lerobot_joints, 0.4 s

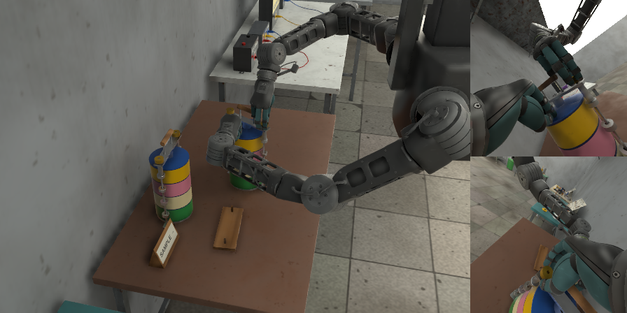R joints 74 69 -84 118 100 -53 -32, 449 -191 276, 1 -1 -100, 27 96 0, 26, tips 15 26 124, 24 68 125, 6 67 125, -10 42 57. L joints 45 -1 -46 56 108 -59 -83, 539 -188 236, -7 -68 -73, 7 73 -68, 0, tips 15 -46 120, 24 -49 125, 6 -51 126, -10 -41 63. Torso joints 407. Base. Camera 430 1193 1125, 7 -81 -58, -100 -8 -1
{"right_j1.pos": 74.3, "right_j2.pos": 68.7, "right_j3.pos": -83.6, "right_j4.pos": 117.9, "right_j5.pos": 99.6, "right_j6.pos": -52.7, "right_j7.pos": -32.3, "right_grip.pos": 27, "right_thumb_x.pos": 14.6, "right_thumb_y.pos": 26.4, "right_thumb_z.pos": 124.1, "right_index_x.pos": 24.1, "right_index_y.pos": 68.1, "right_index_z.pos": 125.4, "right_middle_x.pos": 6.0, "right_middle_y.pos": 67.3, "right_middle_z.pos": 125.4, "right_ring_x.pos": -10.0, "right_ring_y.pos": 42.1, "right_ring_z.pos": 57.2, "left_j1.pos": 45.1, "left_j2.pos": -0.8, "left_j3.pos": -46.3, "left_j4.pos": 56.2, "left_j5.pos": 108.0, "left_j6.pos": -58.9, "left_j7.pos": -82.7, "left_grip.pos": 0, "left_thumb_x.pos": 14.7, "left_thumb_y.pos": -46.0, "left_thumb_z.pos": 120.1, "left_index_x.pos": 24.2, "left_index_y.pos": -48.9, "left_index_z.pos": 125.3, "left_middle_x.pos": 6.1, "left_middle_y.pos": -51.2, "left_middle_z.pos": 125.9, "left_ring_x.pos": -10.2, "left_ring_y.pos": -40.9, "left_ring_z.pos": 62.6, "t1.pos": 407.1, "forward.pos": 0.0, "left.pos": 0.0, "turn_left.pos": 0.0}

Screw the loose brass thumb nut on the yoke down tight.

{"right_j1.pos": 73.1, "right_j2.pos": 59.2, "right_j3.pos": -80.1, "right_j4.pos": 105.2, "right_j5.pos": 114.7, "right_j6.pos": -72.6, "right_j7.pos": -70.1, "right_grip.pos": 29, "right_thumb_x.pos": 14.5, "right_thumb_y.pos": 26.2, "right_thumb_z.pos": 124.1, "right_index_x.pos": 24.7, "right_index_y.pos": 67.6, "right_index_z.pos": 125.2, "right_middle_x.pos": 6.0, "right_middle_y.pos": 68.2, "right_middle_z.pos": 125.4, "right_ring_x.pos": -10.0, "right_ring_y.pos": 40.1, "right_ring_z.pos": 64.7, "left_j1.pos": 44.4, "left_j2.pos": -0.8, "left_j3.pos": -46.9, "left_j4.pos": 55.7, "left_j5.pos": 107.4, "left_j6.pos": -58.8, "left_j7.pos": -83.0, "left_grip.pos": 0, "left_thumb_x.pos": 15.2, "left_thumb_y.pos": -41.7, "left_thumb_z.pos": 122.0, "left_index_x.pos": 23.0, "left_index_y.pos": -44.8, "left_index_z.pos": 123.6, "left_middle_x.pos": 5.5, "left_middle_y.pos": -45.0, "left_middle_z.pos": 123.7, "left_ring_x.pos": -10.2, "left_ring_y.pos": -40.8, "left_ring_z.pos": 62.0, "t1.pos": 406.4, "forward.pos": 0.0, "left.pos": -0.1, "turn_left.pos": 0.0}
